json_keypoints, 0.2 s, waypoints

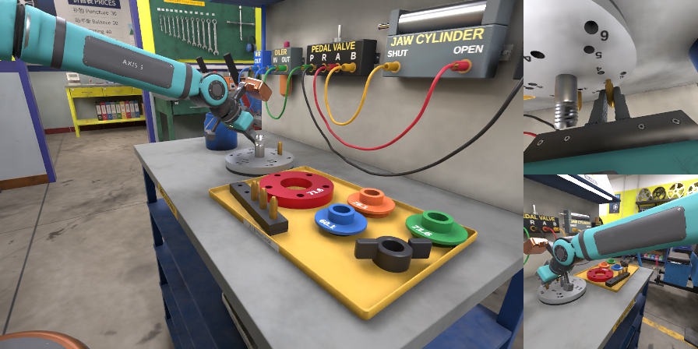R 795 241 56, 68 20 -71, -29 96 0, 12. Camera 503 -564 262, 33 88 -34, 93 -36 0
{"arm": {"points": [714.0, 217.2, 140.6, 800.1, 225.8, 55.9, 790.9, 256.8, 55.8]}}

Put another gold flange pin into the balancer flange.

{"arm": {"points": [716.2, 218.1, 127.2, 799.5, 232.2, 41.4, 793.7, 251.8, 41.4]}}
